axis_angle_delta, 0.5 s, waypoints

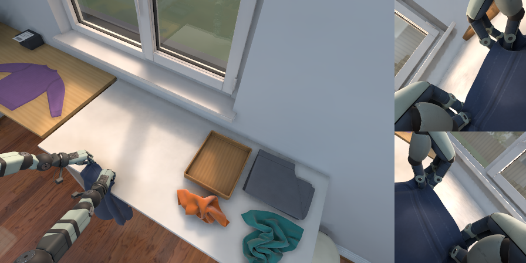R 675 3 38, 26 19 -95, 89 34 32, 0, tips 15 43 100, 19 50 106, 7 47 105, -11 42 102. L 689 128 42, 30 -8 -95, -86 42 -31, 0, tips 16 -45 100, 19 -50 107, 3 -39 102, -11 -39 102. Base. Camera 457 -521 1028, 54 25 -80, 50 -86 7

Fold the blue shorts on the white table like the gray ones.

right position: -0.1 -0.1 0.1; rotation: 0.67 -0.74 -0.11 0.1; thumb: 0.4 2.7 -2.1; index: -0.3 -2.7 -1.5; middle: -0.3 -1.3 -0.7; ring: 0.0 0.0 0.0
left position: 0.0 0.0 0.0; rotation: 0.45 -0.86 0.23 0.1; gripper: 0.0; thumb: 0.4 -2.9 -2.3; index: -0.3 3.1 -1.6; middle: 0.1 0.6 -0.4; ring: 0.0 0.0 0.0
base: 5.0 2.6 0.0
